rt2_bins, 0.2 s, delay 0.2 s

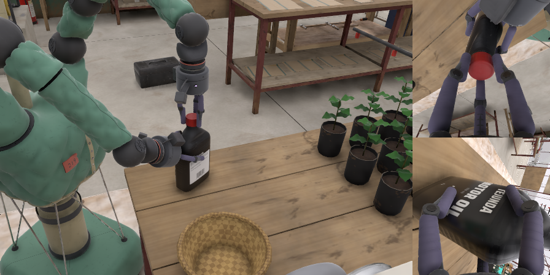R 569 41 857, 21 84 -50, -38 54 75, 78. L 581 42 974, 0 0 -100, -80 -60 0, 37. Camera 968 -720 1494, -34 75 -56, 91 42 2

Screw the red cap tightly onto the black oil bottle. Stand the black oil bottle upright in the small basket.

0 128 128 128 128 128 128 70 128 128 125 128 128 128 186
